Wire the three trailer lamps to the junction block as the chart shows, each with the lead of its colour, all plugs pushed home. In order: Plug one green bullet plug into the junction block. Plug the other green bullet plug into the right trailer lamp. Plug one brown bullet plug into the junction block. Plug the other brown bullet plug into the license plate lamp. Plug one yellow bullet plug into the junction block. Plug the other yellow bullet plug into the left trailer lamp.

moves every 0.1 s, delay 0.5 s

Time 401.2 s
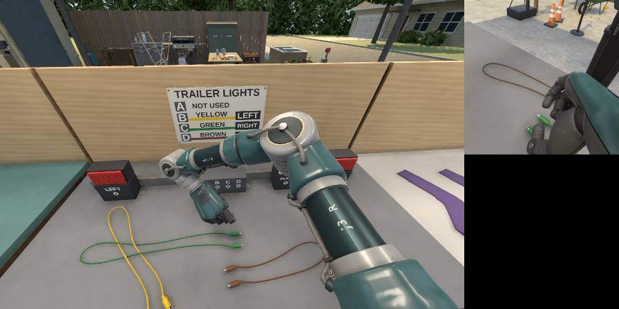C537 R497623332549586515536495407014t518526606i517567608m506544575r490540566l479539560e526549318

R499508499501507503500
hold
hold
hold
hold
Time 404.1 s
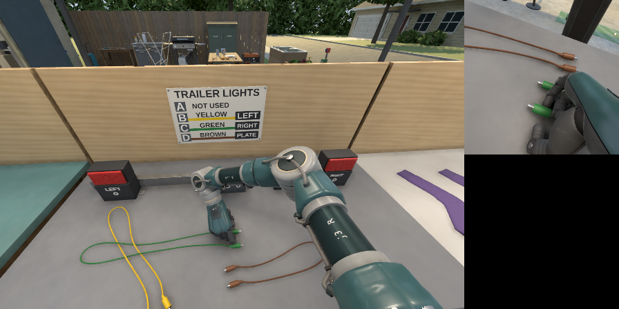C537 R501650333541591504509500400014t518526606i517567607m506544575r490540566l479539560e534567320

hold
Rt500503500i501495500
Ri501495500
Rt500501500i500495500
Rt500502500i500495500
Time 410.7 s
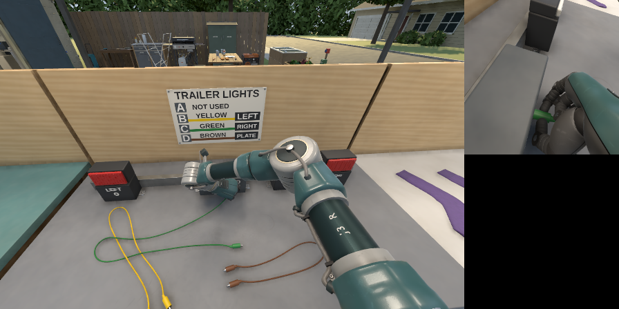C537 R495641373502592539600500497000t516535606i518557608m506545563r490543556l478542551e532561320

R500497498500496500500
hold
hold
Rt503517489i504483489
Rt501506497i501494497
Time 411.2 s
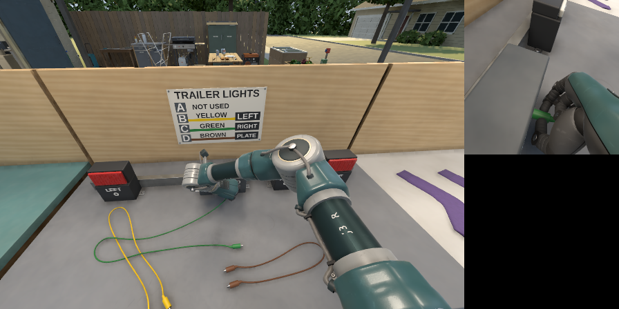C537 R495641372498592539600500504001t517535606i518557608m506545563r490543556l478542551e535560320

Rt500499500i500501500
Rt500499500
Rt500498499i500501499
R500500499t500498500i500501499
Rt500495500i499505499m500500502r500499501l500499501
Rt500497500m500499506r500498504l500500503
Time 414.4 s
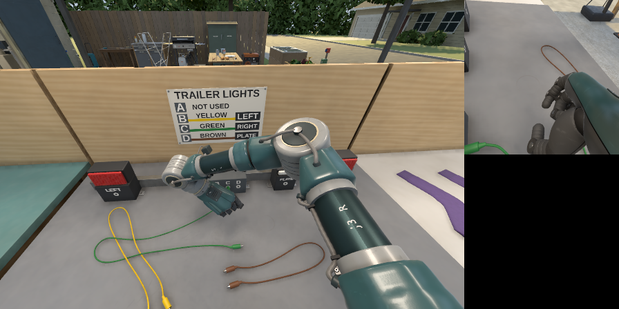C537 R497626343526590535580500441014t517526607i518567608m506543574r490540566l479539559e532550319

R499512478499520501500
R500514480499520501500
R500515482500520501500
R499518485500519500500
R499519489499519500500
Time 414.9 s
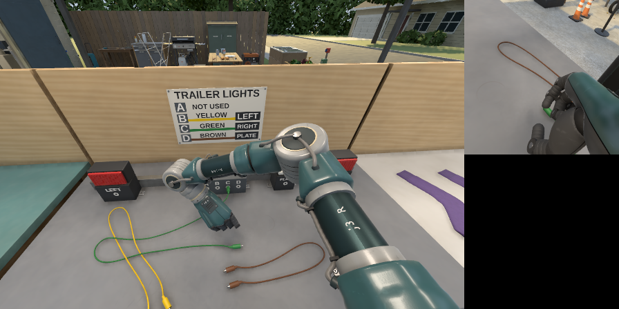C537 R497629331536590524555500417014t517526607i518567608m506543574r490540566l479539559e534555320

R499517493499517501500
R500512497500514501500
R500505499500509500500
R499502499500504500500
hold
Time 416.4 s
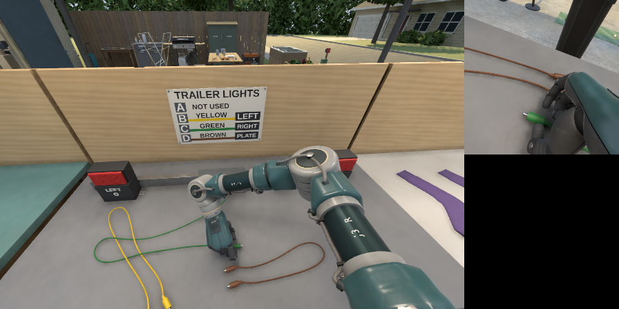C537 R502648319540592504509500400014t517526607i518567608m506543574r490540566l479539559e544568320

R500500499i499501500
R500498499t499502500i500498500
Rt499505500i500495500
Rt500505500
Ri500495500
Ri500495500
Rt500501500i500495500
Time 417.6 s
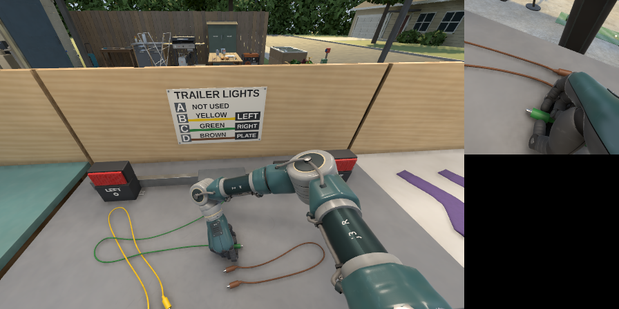C537 R502651319540592504510500400004t517532606i518560608m506543574r490540566l479539559e543569319

Rt501504499i501495498m500500497r500500497
Rt500503499m500500497r500500497l500500498
Rm500500497l500500498
Rm500500497r500500497l500501498
R500498499501499500500t500504498m500500497l500501498
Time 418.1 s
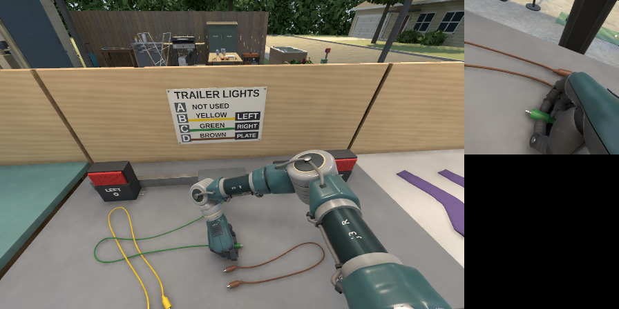C537 R502651319540592504510500400002t518533606i519558608m506544572r490540564l479539558e543569319

R502490500501497500500t500506497i501493497m500500497r500501498
R507481502500493500500i501493496m500500497r500501498l500501498
R521474507500488500500t500507497i501492496m500501498
R535472512500483500500t501507497m500501498r499501498e522473499
R546475516500481500500
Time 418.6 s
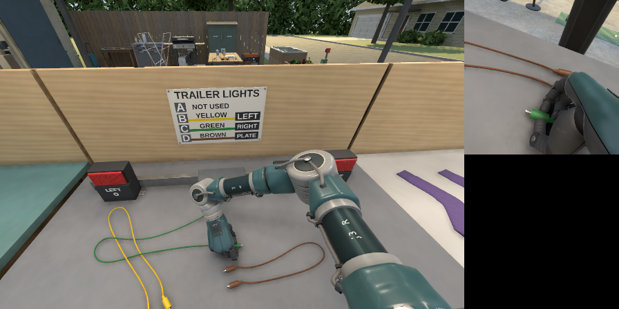C537 R502651319540592504510500400002t518533606i519557608m507544567r490540560l479540554e543569320

R550480518500481499500l500501499
R553486519501481499500r500501499
R554488521501480499500
R554491521500480499500
R554493521500481499500
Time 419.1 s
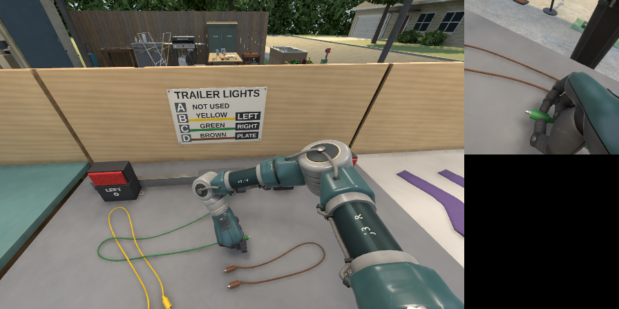C537 R513641323538592512529500404002t518534606i518557608m507545563r490542557l478541552e553559319

R554495522501481499500
R555496522501480499500e535487480
R555497523501480499500e534489478
R554499523500481500500
R554500524500481500500e540505472
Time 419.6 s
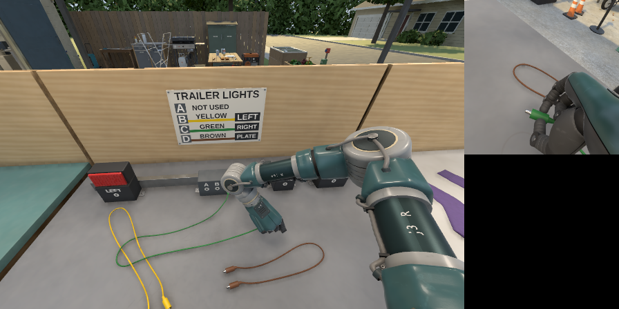C537 R540635334532592524560500420002t518534606i518557608m507545563r490543556l478542551e572551313

R555501525501480500500e543517468
R555502525501480499500e542523465
R555503526501481499500e536524466
R554505527501481499500e528518470
R553507528502481499500
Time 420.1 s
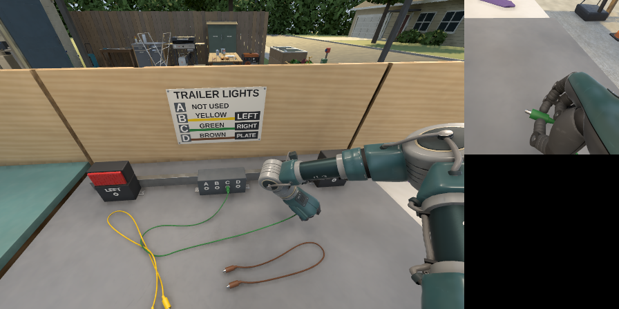C537 R568632347521592533583500445002t518534606i518557608m507545563r490543556l478542551e590546301

R549510529502480500500e516512479
R544512529501480500500e512515484
R532512525501482499500
R518511519501486499500
R506507511501492500500
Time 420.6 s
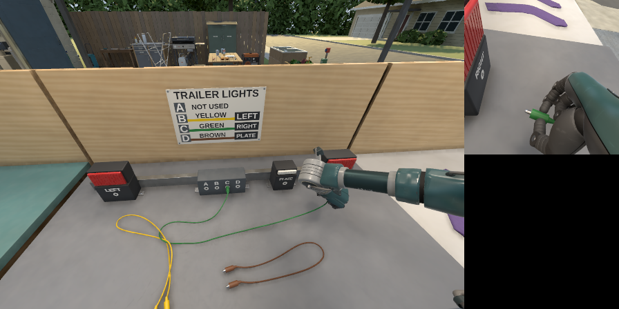C537 R595635360509592538597500476002t518534606i518557608m507545563r490543556l478542551e607556285

hold
hold
R499499499501500500500
hold
hold
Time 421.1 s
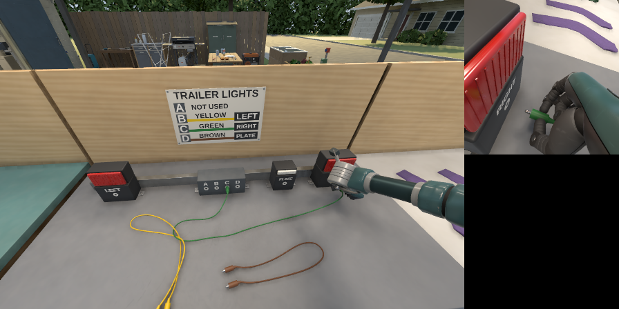C537 R611641373498592539600500506002t518534606i518557608m507545563r490543556l478542551e609560281

R499499504500499500500
R499500508499498500500
R498500510
R498500509
R498499508
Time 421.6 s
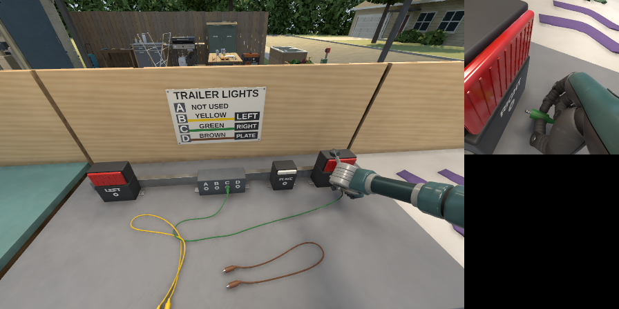C537 R612642373497592540600500507002t518534606i518557608m507545563r490543556l478542551e609560281

R499499507
R499499504
hold
hold
R497496502500501500500
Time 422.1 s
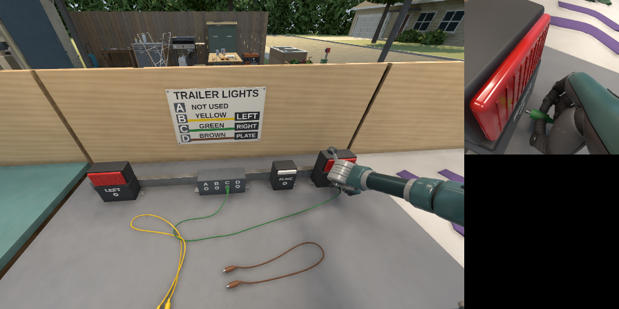C537 R611642378496592539600500509002t518534606i518557608m507545563r490543556l478542551e607561285

R496495503500503500500t502513493i503487492m500500501r500500501l501500501
R495495505500504500500t502520488i504481487
R495497506501505500500t503523486i505479484
R494497508501505500500i505478484r500501499
R494498509500505500500m500500499l500500499
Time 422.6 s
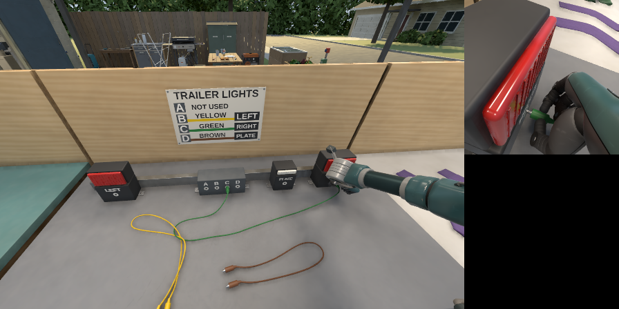C537 R611642379496592539600500509002t518534606i518557608m507545563r490543556l478542551e606561286

R494498509500504500500i505477483
R493498510501503500500
R494498508501502500500
R494497505
R498497501501495500500
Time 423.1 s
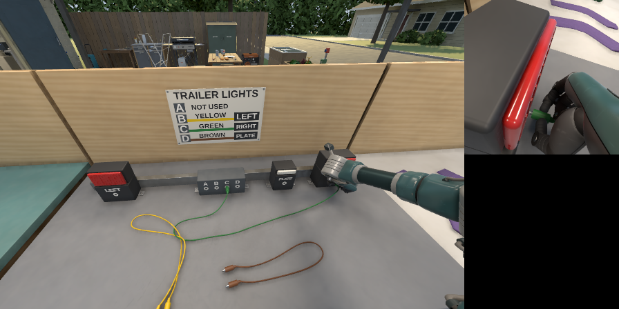C537 R610641381500592539600500500001t516535606i518557608m507545564r490543557l479542552e604561290

R502497498500490500500
R502497497500491500500
hold
hold
Rt503518489i504482488
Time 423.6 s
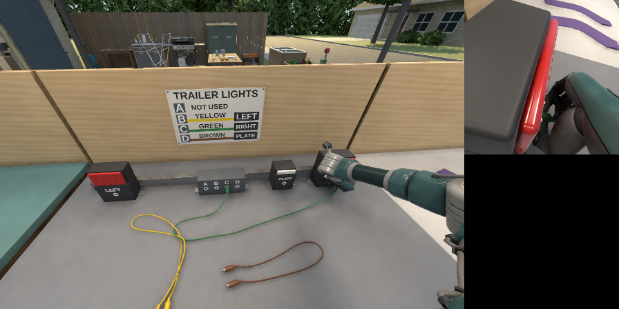C537 R610641382501592539600500497001t516535606i518558609m507545563r490543556l478542551e602561291

Rt501506497i501493497
Rt500499500i501500500
Rt500499500i500501500
Rt500498500i500502500
Rt500498499i499502499
Rt500495499i499506499m500500502r500499501l500499501
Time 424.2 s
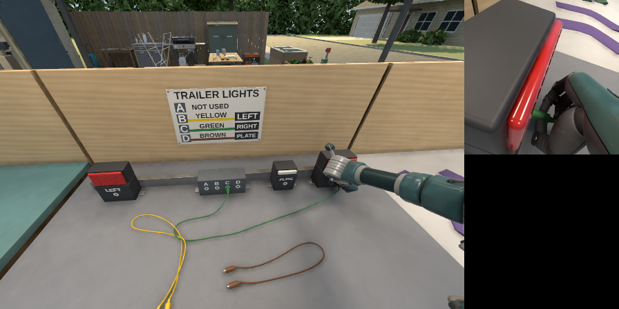C537 R611641381498592539600500505001t516535606i518557609m507545563r490543556l478542551e605561288

Rt501497500m500499506r500500503
Rt501499500i500503499r500498506l500498505
Rm500500506r500499503l500499504
R499498498t500497500i500503500m500500506r500497504l501498504
R500494493500499500500r500498504l501499503
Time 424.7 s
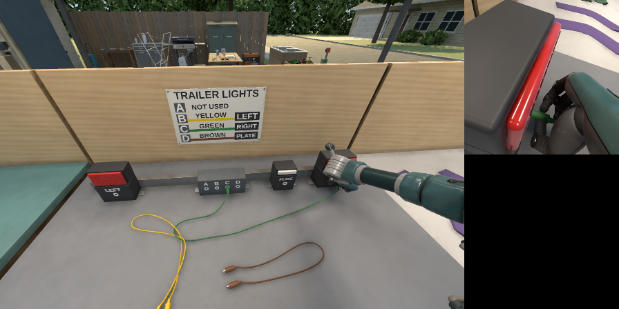C537 R611641381498592539600500505006t516532606i518560609m507545563r490543556l478542551e605561288

R501488486501497500500
R503481477502492500500l500500502
R504475471503487500500r500501501
R504472468503484500500r500501501l500500501
R503473468503484500500
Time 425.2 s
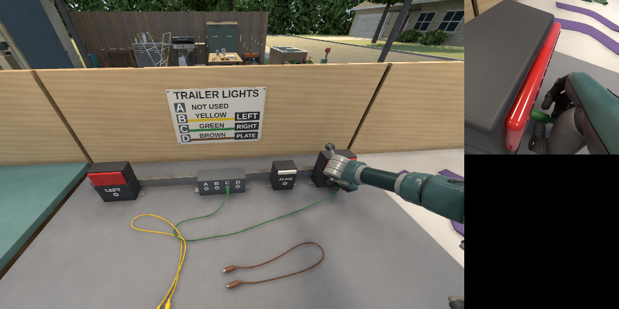C537 R611640381498592539600500505012t517528606i518566608m507544573r490540562l478539556e605560287

R502478474503485500500
R501485482502488500500
R500492491501493500500
hold
hold
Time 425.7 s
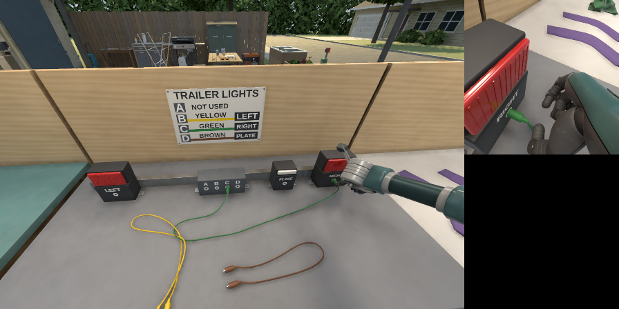C537 R612630368490591541597500524014t517526606i518567608m507544574r490540566l478539559e617559265

hold
B499500500
B491503500
B478508501
B462513501
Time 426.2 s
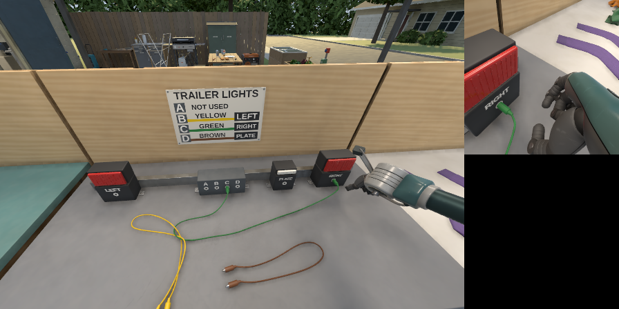C537 R612625363484590541593499537014t517526606i518567608m507544574r490540566l478539559e620560256

B450517501
R499497496 B444519501
B446518502
B453516502
B465512502
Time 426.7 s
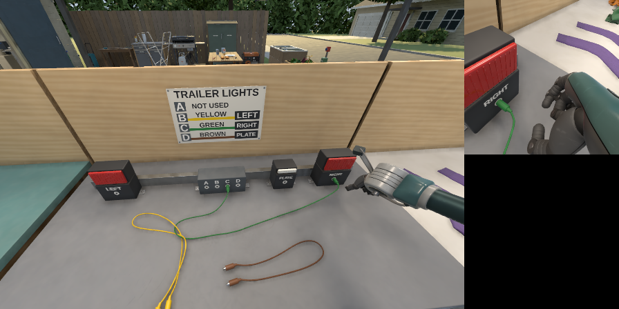C537 R612625361484590541593500537014t517526606i518567608m507544574r490540566l478539559e619560251

B480507501
hold
hold
hold
hold
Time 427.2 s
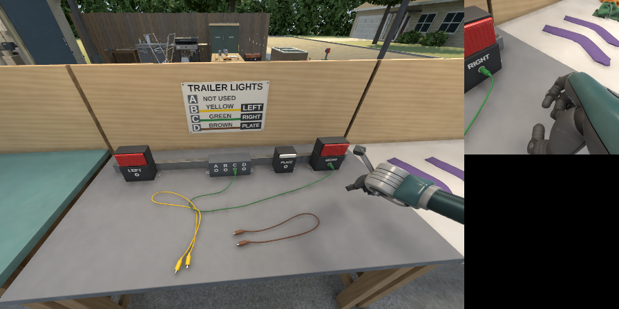C537 R613624363484590541593499537014t517526606i518567608m507544574r490540566l478539559e620560256

hold
hold
hold
hold
R490499496500492500500
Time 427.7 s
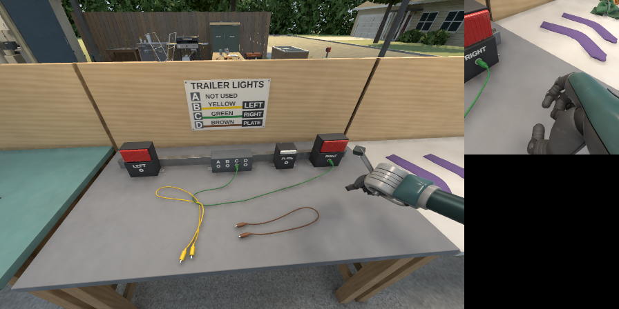C537 R613625362484590541593500537014t517526606i518567608m507544574r490540566l478539559e620560256

R479499492500484500500
R466499487500480499500
R455500484500479499500
R447501482499479499500
R445502481499479500500
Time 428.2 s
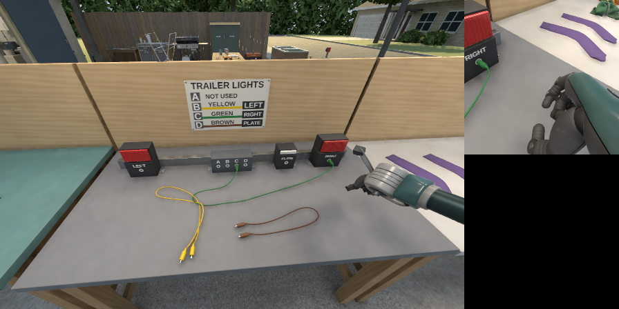C537 R612625362484590541593500538014t517526606i518567608m507544574r490540566l478539559e621560255

R444503481500479500500
R444504481500479500500
R443504481500479500500
R443505481499479500500
R444505482499479500500
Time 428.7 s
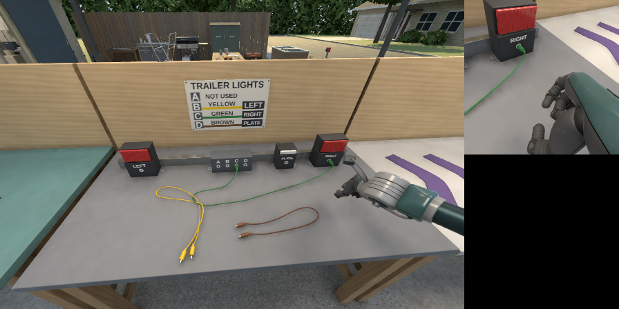C537 R591625355472590532574499568014t517526606i518567608m507544574r490540566l478539559e622562250

R444507482500480500500
R444508481500480500500
R444509481500479499500
R444510482500479499500
R444512482500479500500e488498535
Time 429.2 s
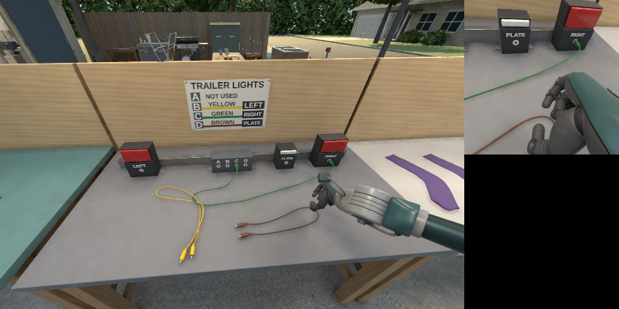C537 R563628345462591519544500590014t517526606i518567608m507544574r490540566l478539559e621562254

R447516482499479500500
R452519485500480500500
R466521489500482500500
R479519493500485500500e492512513
R492511496e497508504
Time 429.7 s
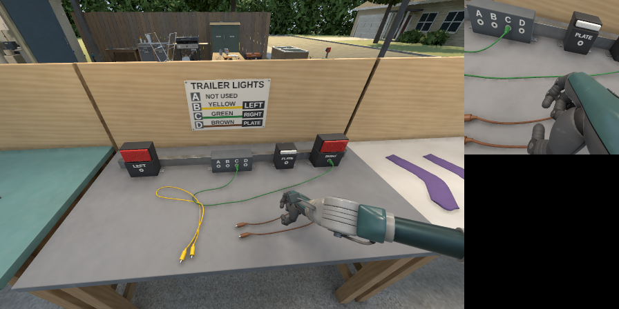C537 R534632336459591504509500600014t517526606i518567608m507544574r490540566l478539559e617562268

R497504498500497500500e500504500
Re502500498
hold
hold
hold
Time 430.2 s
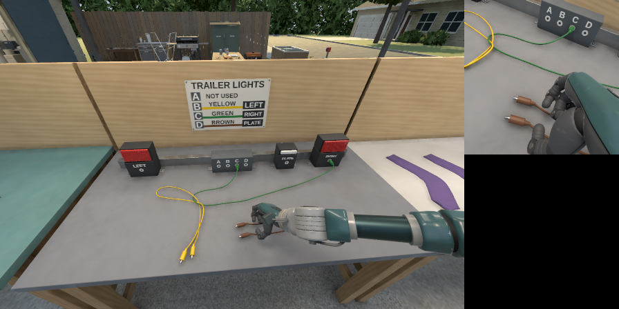C537 R517642330460591491478500597014t517526606i518567608m507544574r490540566l478539559e611565279

hold
hold
R499500500
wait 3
R487508495501498500500
R478517491501495500500
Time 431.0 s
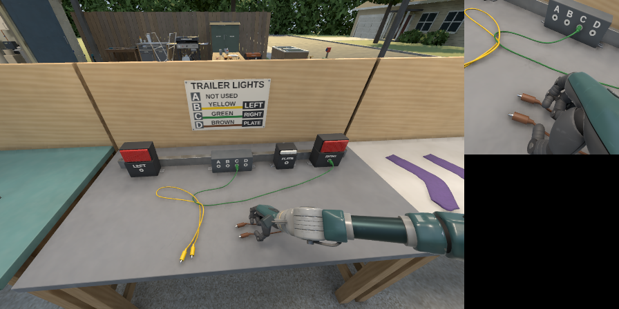C537 R516642330460591490477500597014t517526606i518567608m507544574r490540566l478539559e611566279

R480519491
R491514494
R499509493
R502506492
R501505494
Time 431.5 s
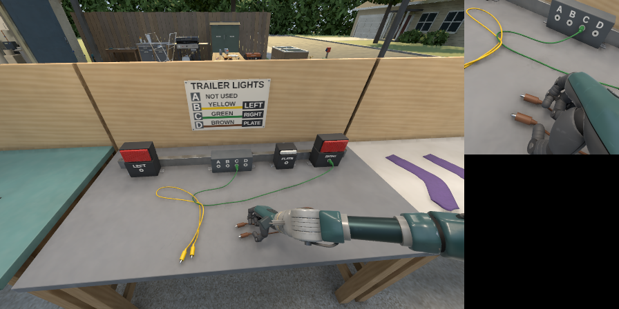C537 R512646329461591490473500596014t517526606i518567608m507544574r490540566l478539559e608569283

R500506497e500507497
R499505499e500506498
Re501503498
hold
hold
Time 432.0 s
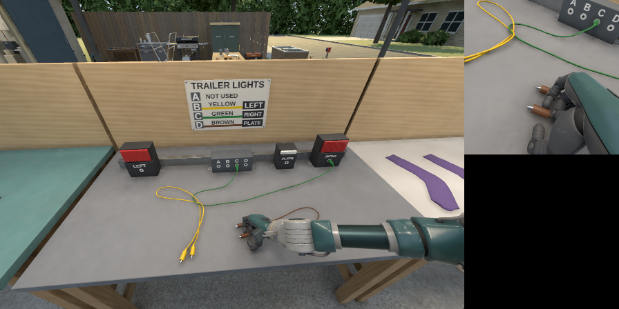C537 R511651326461591489472499596014t517526606i518568608m507544574r490540566l478539559e608573283

R500499499
Rt500502501i500497500
R499498499t500505501i500495500
Ri500495500
Rt500503500i501495500
Ri501495500
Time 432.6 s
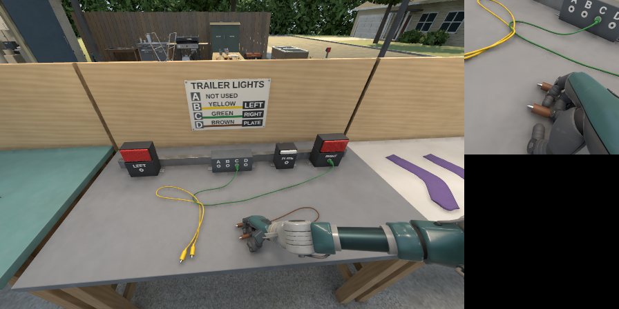C537 R511652326461591489472500596014t517527606i518568608m507544574r490540566l478539559e608574283

Rt500502500i501495500
Rt500503500i500495500
Rt500501499i500499499
Ri500498498r500500499
Rt501502497i501496497m500500497r500500497l501501498
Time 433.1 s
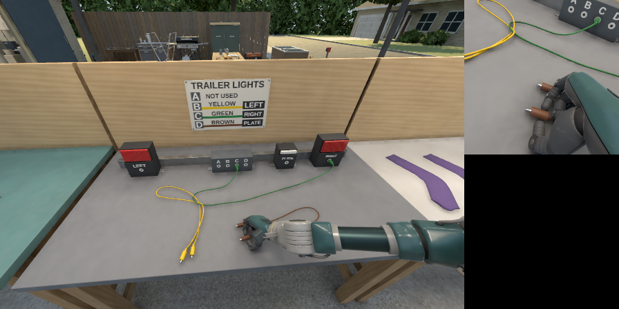C537 R511651325461591489472500596006t517531607i518561608m507544574r490540566l478539559e608574282

Rt501503498
Rt500503499m500500497r500500497l501500497
Rm500500497r500500497l500500498
Rm500500497r500500497l500500498
Rm500500497r500500497l500500498
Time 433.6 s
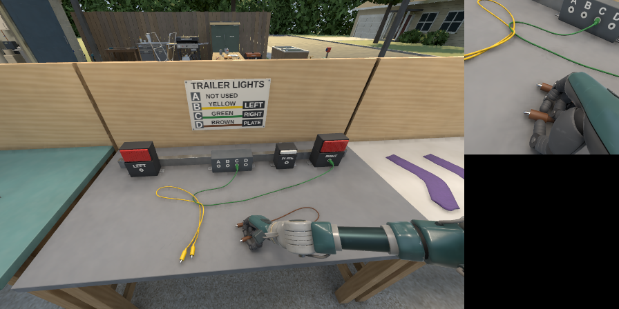C537 R511651325461591489472500596003t517532606i518558608m507544574r490540565l479539559e608574282

R499499499t500503498i500495498m500500497l500501498
R499494499499503499500t500505497i501493497m500500497r500501498l500501498
R500488500499507499500t500506497m500500497l500501498
R500481504498512499500i501492497m500501498r499501498
R500477509497516500500m500501498l500501499
